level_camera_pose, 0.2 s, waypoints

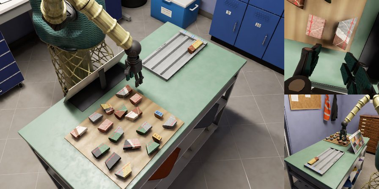R -46 1110 1028, 1 100 0, -72 1 69, 59. Base. Camera 1210, 0 77 64, 100 0 0
R489777507501600500428501569059 B500500500

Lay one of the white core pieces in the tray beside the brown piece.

R478779501500600500428500569059
